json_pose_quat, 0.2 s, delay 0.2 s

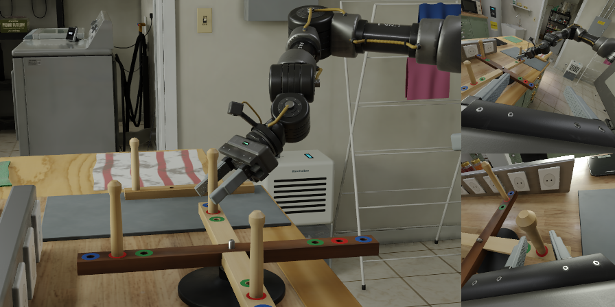R 672 -237 1022, 81 17 -56, 21 -98 0, 44. L 423 188 1199, 23 -94 -24, -97 -25 4, 110. Camera 1012 909 1389, -30 -92 -24, -95 31 0
{"right": {"position": [0.672, -0.237, 1.022], "rotation": [0.047, -0.879, -0.092, -0.465], "gripper": 0.044}, "left": {"position": [0.423, 0.188, 1.199], "rotation": [0.390, 0.631, -0.471, 0.477], "gripper": 0.110}}

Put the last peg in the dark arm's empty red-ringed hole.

{"right": {"position": [0.625, -0.257, 1.042], "rotation": [0.045, -0.880, -0.089, -0.465]}}
